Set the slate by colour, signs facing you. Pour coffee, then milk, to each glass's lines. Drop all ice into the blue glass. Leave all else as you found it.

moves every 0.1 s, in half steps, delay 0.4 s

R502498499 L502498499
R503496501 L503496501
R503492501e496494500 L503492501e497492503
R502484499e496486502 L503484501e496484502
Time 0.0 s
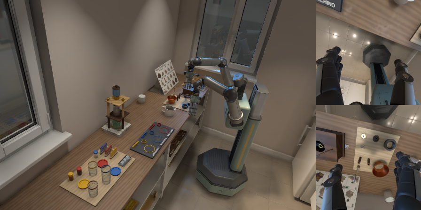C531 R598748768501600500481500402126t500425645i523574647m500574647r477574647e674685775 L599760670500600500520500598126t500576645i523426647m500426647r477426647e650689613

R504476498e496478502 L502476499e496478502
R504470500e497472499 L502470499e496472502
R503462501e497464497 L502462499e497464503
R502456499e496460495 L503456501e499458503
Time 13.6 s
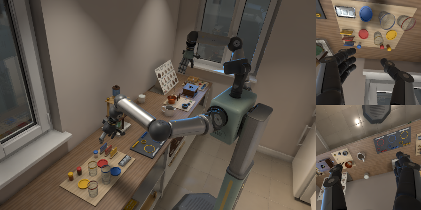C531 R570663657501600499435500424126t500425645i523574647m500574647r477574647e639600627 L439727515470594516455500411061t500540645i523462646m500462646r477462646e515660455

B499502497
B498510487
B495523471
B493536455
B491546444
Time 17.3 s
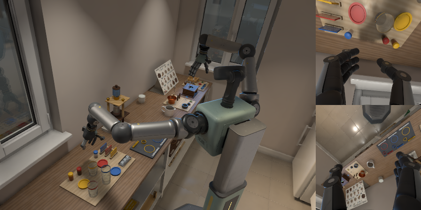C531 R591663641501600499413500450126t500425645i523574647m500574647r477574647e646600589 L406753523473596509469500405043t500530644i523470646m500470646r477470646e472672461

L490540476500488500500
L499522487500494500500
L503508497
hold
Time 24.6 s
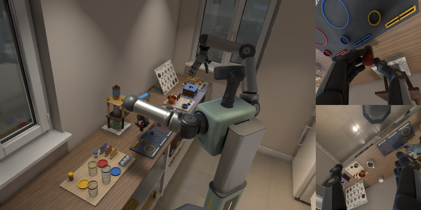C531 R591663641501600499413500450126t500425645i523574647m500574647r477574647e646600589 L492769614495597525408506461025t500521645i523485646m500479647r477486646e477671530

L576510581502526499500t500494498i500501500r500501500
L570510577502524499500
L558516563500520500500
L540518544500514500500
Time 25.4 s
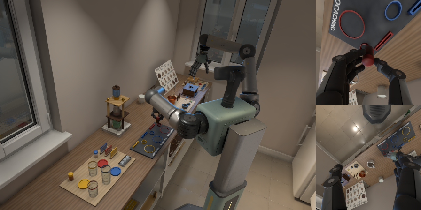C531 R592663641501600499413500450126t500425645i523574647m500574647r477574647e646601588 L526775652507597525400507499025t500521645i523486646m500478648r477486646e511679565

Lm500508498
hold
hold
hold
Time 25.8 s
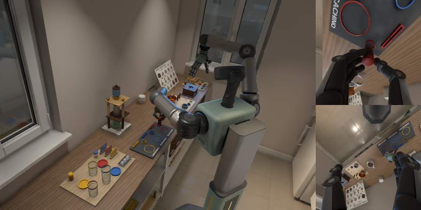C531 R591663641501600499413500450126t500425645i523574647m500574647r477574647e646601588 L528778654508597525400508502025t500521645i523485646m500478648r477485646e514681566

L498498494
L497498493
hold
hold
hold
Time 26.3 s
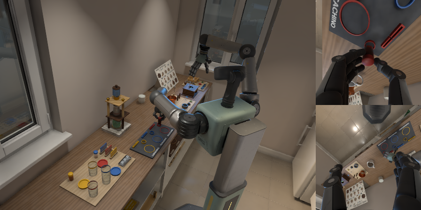C531 R592663641501600499413500450126t500425645i523574647m500574647r477574647e646601588 L528778654508596525400508502025t500521645i523485646m500478648r477485646e513681566

L501500497
L501504497501500502500
L502508499500500504500
L502508499
L504506498499500503500
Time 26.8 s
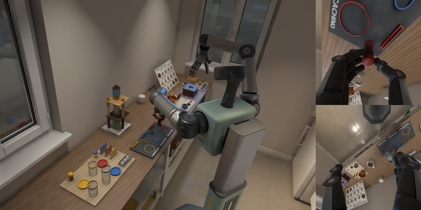C531 R591663641501600499413500450126t500425645i523574647m500574647r477574647e646601588 L528778654508596525400508502025t500521645i523485646m500478648r477485646e513681566

L502506499499500503500
L502508499500500504500
L501508497
L501508497499500503500
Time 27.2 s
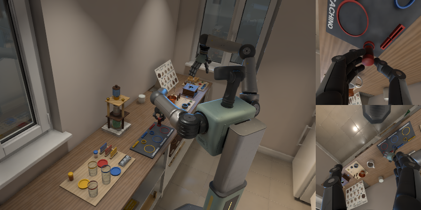C531 R592663641501600499413500450126t500425645i523574647m500574647r477574647e646601588 L528780654506597525400506502025t500521645i523485646m500478648r477485646e515682567

L501508497
L503508497
L498506496
L498506496
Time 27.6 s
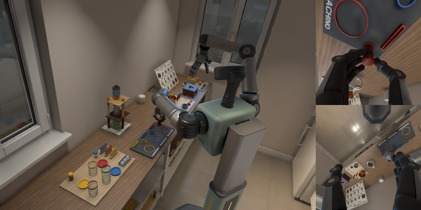C531 R592663641501600499413500450126t500425645i523574647m500574647r477574647e646601588 L528782655504597524400504502025t500521645i523485646m500478648r477485646e517683568

L500508496
L500506496
L500502496
hold
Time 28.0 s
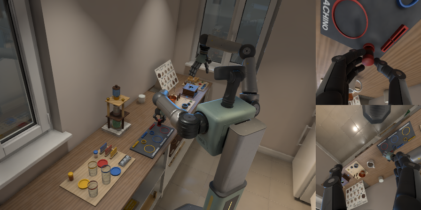C531 R592663641501600499413500450126t500425645i523574647m500574647r477574647e646601588 L528784655503597524400503502025t500521645i523485646m500478648r477485646e518684568

hold
Lt500496499m500506498
L501502497t500499500m500502499
Lt500501500m500499500
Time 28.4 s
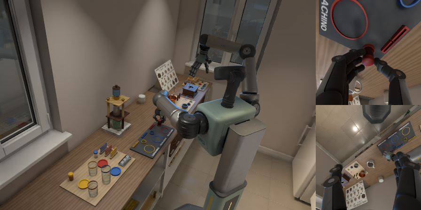C531 R592663641501600499413500450126t500425645i523574647m500574647r477574647e646601588 L528785655503597524400503502025t500521645i523485646m500478648r477485646e519685568

Li500499500r500499500
Lt500501500i500498500m500499500r500498500
Lt500501500
Lt500503500i500497500m500497500r500497500
Lt500507499i500492500m500495499r500492500
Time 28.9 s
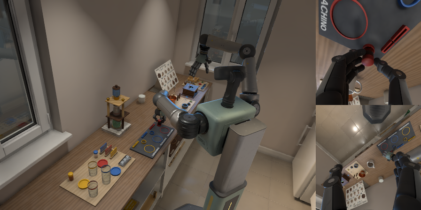C531 R592663641501600499413500450126t500425645i523574647m500574647r477574647e646601588 L528786655503597524400503502027t500522645i523484646m500477647r477484646e519686568

Lt500509500i500489501m500493500r500489501
Lt500506500m500496500
Lm500498500
Lr500497500
hold
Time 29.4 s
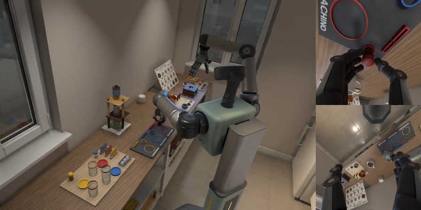C531 R592663641501600499413500450126t500425645i523574647m500574647r477574647e646601588 L528786655503597524400503502035t500526645i523479646m500474647r477479646e519686568

L498490496i500499500
L498482496
L494472491500498500500
L490464485500494500500t500501500i500499500
L473458470499484498500t500502500i500498500m500498500r500498500
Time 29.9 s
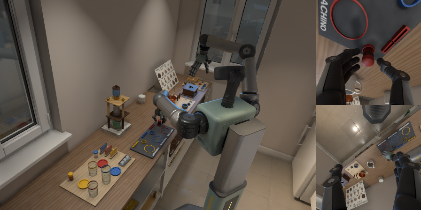C531 R592663641501600499413500450126t500425645i523574647m500574647r477574647e646601588 L528786655503597524400503502042t500530645i523472647m500471647r477471647e519685568

L454462452497472499500e446470472
L435468436496462500500t500502500i500498500e436474464
L423476423494456500500e435480453
L417482419493454499500e432488450
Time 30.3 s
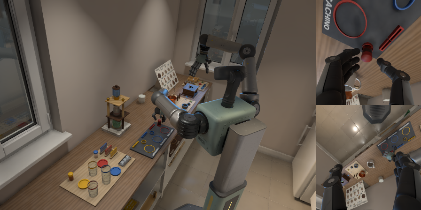C531 R592663641501600499413500450126t500425645i523574647m500574647r477574647e646601588 L526779653503597524400503498043t500530645i523471647m500471647r477471647e512680565

L417484417495452498500e436494444
L417486419495452498500e441494444
L417486419495452498500e452494446
L420488420495452498500
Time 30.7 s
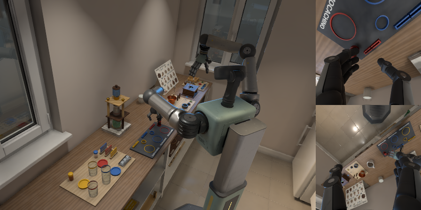C531 R591663641501600499413500450126t500425645i523574647m500574647r477574647e646601588 L512773639496598520405503470046t500532645i523469647m500469647r477469647e497675555

L419490418495452498500
L417492417495452498500
L417494419496452495500
L418496421496452495500
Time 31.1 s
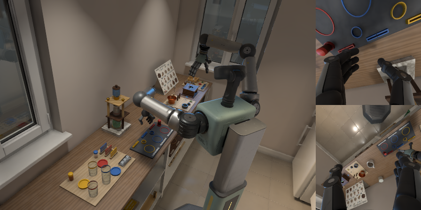C531 R591663641501600499413500450126t500425645i523574647m500574647r477574647e647600589 L493770622492599515422503438046t500532645i523469647m500469647r477469647e484674541

L417498417497452497500e476498445
L418498421497452497500
L417500419496452495500e480492452
L418502421498452494500e484492455
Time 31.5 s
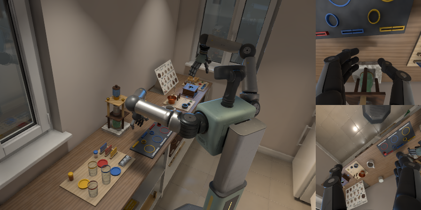C531 R591663641501600499413500450126t500425645i523574647m500574647r477574647e647600589 L475769604491599508450503414046t500532645i523469647m500469647r477469647e476674527

L417504419498450496500e486498456
L420506420498452496500
L417506419498452496500
L418508421500452496500
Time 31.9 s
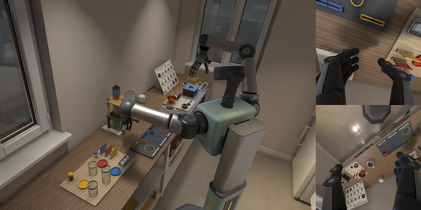C531 R591663641501600499413500450126t500425645i523574647m500574647r477574647e646600589 L459770589492600503479501402046t500532645i523469647m500469647r477469647e472673518

L420512420500454496500
L421512422500454496500
L423514423501454497500
L438516437502462499500
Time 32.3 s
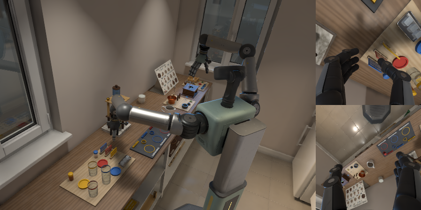C531 R591663641501600499413500450126t500425645i523574647m500574647r477574647e646600589 L438772569496600500521501402046t500532645i523469647m500469647r477469647e469675505

L450518447502470499500
L470514469500482500500
L485510484500492500500
L498504494500496500500
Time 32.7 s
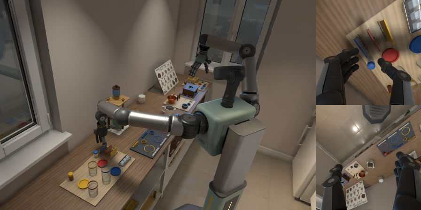C531 R591663641501600499413500450126t500425645i523574647m500574647r477574647e647600589 L420775553500600500553500415046t500532645i523469647m500469647r477469647e468679501

hold
hold
hold
hold
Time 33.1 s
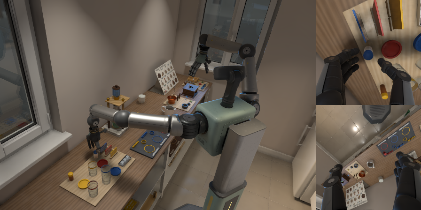C531 R591663641501600499413500450126t500425645i523574647m500574647r477574647e647600589 L414779547501600500563500422046t500532645i523469647m500469647r477469647e468682503

hold
L504498500
L508498503
hold
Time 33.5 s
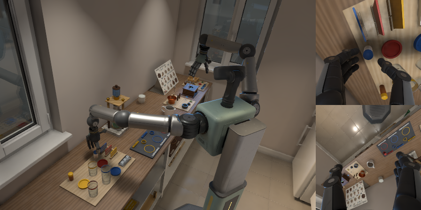C531 R591663641501600499413500450126t500425645i523574647m500574647r477574647e647600589 L414779547501600500563500422046t500532645i523469647m500469647r477469647e468682503

hold
L506502498
L506512500
L507522501
L507528501499502503500
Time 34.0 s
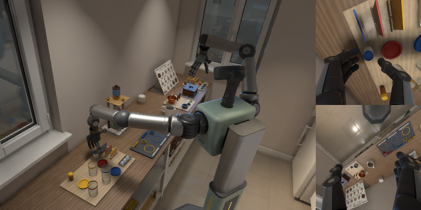C531 R591663641501600499413500450126t500425645i523574647m500574647r477574647e647600589 L414779547500600500563500422046t500532645i523469647m500469647r477469647e468682503

L504524500
L504516498500500500500
hold
hold
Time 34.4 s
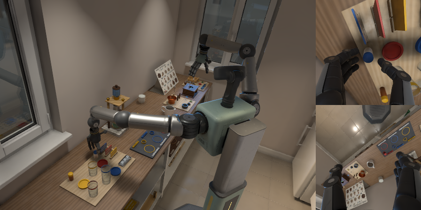C531 R591663641501600499413500450126t500425645i523574647m500574647r477574647e647600589 L415782548501600500563500422046t500532645i523469647m500469647r477469647e469683504

hold
Lt500496500i500504500m500504500r500504500
Lt500493500i500507500m500508500r500507500
Lt500490500i500510500m500511500r500510500
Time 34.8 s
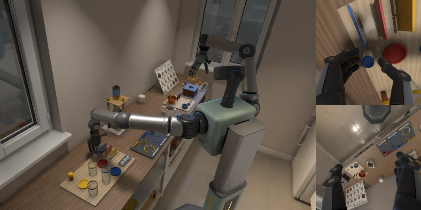C531 R591663641501600499413500450126t500425645i523574647m500574647r477574647e647600589 L415786548500600500563500422046t500532645i523469647m500469647r477469647e469686505

Li500507500m500504500r500507500
L504498498t500495499i500503499m500503499r500503499
Lt500499500i500501500m500503500r500501500
Lt500496500i500504500m500505500r500504500
Lt500496499i500502500m500502499r500502500
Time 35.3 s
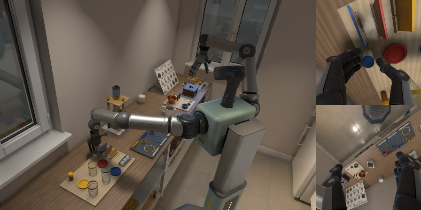C531 R591663641501600499413500450126t500425645i523574647m500574647r477574647e647600589 L415786548500600500563500422031t500526645i523476647m500477647r477477647e469686505

Lt500490497i500504499m500504498r500504499
Lt500487495i500505498m500506497r500505498
L504494498t500489496m500508498
L504486498t500490497i500504499m500512497r500505499e499490507
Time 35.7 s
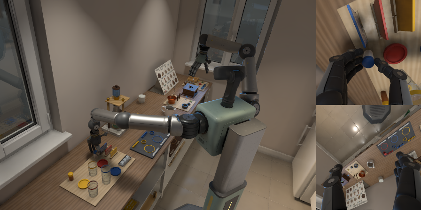C531 R591663641501600499413500450126t500425645i523574647m500574647r477574647e647600589 L415786548500600500563500422026t500522645i523480647m500479647r477481647e469686505

L504476498
L504466500i500503499m500515496
L504466498t500491497i500502500r500503499
L504472498r500502499
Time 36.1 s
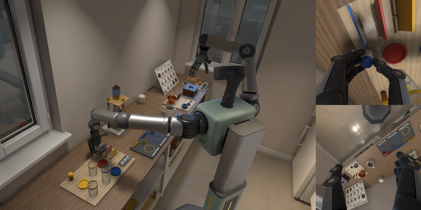C531 R591663641501600499413500450126t500425645i523574647m500574647r477574647e647600589 L415786548500600500563500422024t500517643i523485645m500476647r477485645e469686505

L504482498t500492498i500500501m500512497r500501500
Lt500493498m500510497
Lt500494498i500499500r500499500
Lt500496499i500498500m500509498r500499500
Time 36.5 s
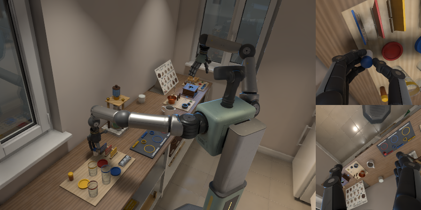C531 R591663641501600499413500450126t500425645i523574647m500574647r477574647e646600589 L415779548500600500563500422024t500517644i523487645m500476647r477487645e468681503

Lt500497499r500498500
L504492498t500498499i500497501m500508498r500498501
L504486500m500509498
L510472504m500510497
L523456514501502502500t500495499i500501500r500501500
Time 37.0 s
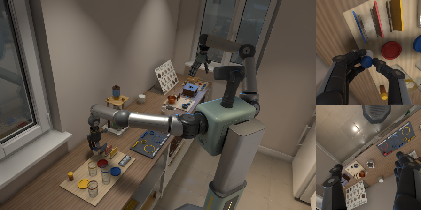C531 R591663641501600499413500450126t500425645i523574647m500574647r477574647e646600589 L415779548500600500563500422024t500518644i523486645m500476647r477486645e468681503

L541448526503506501500i500501500
L562448542503510501500t500494498e501466487
L578460554500512500500m500509498e498466501
L592474566500512500500m500508498e502480514
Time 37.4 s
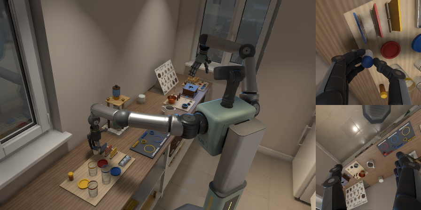C531 R591663641501600499413500450126t500425645i523574647m500574647r477574647e646600589 L416775549500600500562500422025t500520645i523484646m500478647r477484646e468678500

L599490572503514501500t500495499e503494524
L601500573503516501500t500496499m500508498e504502531
L601504573503516501500i500499500r500499500e507500543
L603506573503514501500t500496499m500507498e510500550
